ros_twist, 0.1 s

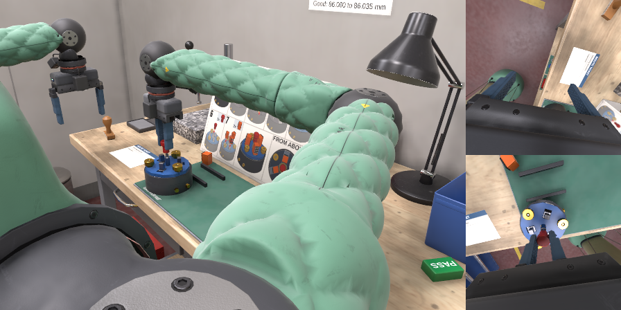R 629 369 128, 0 0 -100, -23 -97 0, 24. L 564 628 169, 1 0 -100, 98 -19 1, 105. Camera 11 -320 508, 72 55 -41, 61 -80 0

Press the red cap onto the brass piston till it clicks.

right_twist: {linear: {x: 0.000, y: -0.001, z: -0.009}, angular: {x: 0.00, y: 0.00, z: 0.00}}
right_gripper: {position: 0.000}
left_twist: {linear: {x: -0.001, y: 0.000, z: 0.000}, angular: {x: 0.00, y: 0.00, z: 0.00}}
left_gripper: {position: 0.105}
